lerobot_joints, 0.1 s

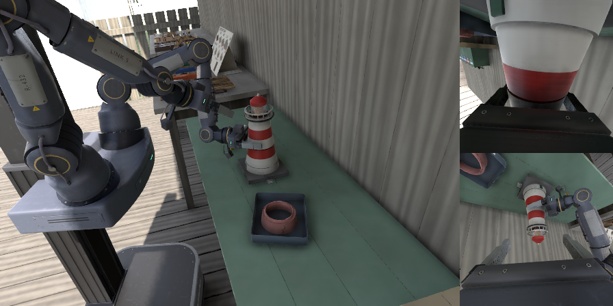R joints -14 15 12 130 -39 -4 10, 425 6 335, 53 58 -61, -74 67 0, 110. L joints 22 71 2 108 -43 -81 -19, 573 155 139, 92 -38 1, 38 92 0, 96. Torso joints 535. Base. Camera 504 -783 661, -5 85 -52, 99 0 -10
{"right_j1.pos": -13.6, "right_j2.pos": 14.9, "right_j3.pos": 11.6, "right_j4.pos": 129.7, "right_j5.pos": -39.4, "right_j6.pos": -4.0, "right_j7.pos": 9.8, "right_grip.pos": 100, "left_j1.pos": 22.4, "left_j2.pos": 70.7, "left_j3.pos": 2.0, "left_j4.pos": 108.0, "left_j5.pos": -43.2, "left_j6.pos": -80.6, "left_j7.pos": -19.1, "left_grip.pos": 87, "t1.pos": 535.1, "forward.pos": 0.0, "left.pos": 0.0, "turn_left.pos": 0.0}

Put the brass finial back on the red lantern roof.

{"right_j1.pos": -13.6, "right_j2.pos": 14.9, "right_j3.pos": 11.6, "right_j4.pos": 129.7, "right_j5.pos": -39.4, "right_j6.pos": -4.0, "right_j7.pos": 9.8, "right_grip.pos": 100, "left_j1.pos": 22.6, "left_j2.pos": 71.5, "left_j3.pos": 1.9, "left_j4.pos": 107.3, "left_j5.pos": -43.4, "left_j6.pos": -80.7, "left_j7.pos": -19.1, "left_grip.pos": 100, "t1.pos": 535.2, "forward.pos": 0.0, "left.pos": 0.0, "turn_left.pos": 0.0}
